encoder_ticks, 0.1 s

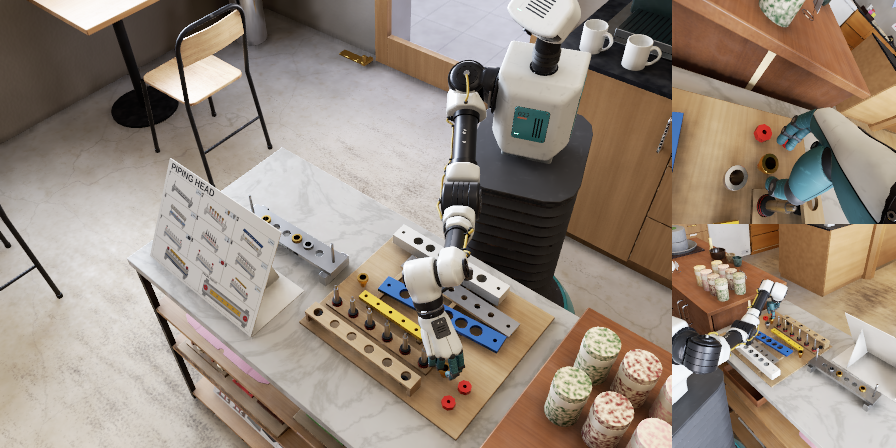R joints 66 -13 51 14 -81 -34, 702 -33 876, -1 -1 -100, 70 71 -1, 44, tips 15 17 125, 23 76 125, 6 76 126, -10 40 66, -22 39 60. Torso joints 264. Base. Camera 1489 112 2160, -62 -31 -73, -39 92 -6
2795,1901,2624,2207,1131,1656,44,15,17,125,23,76,125,6,76,126,-10,40,66,-22,39,60,264,0,0,2048

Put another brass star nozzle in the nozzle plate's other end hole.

2793,1901,2626,2208,1135,1656,44,15,18,125,23,76,125,6,76,126,-10,41,66,-21,39,60,264,0,0,2048
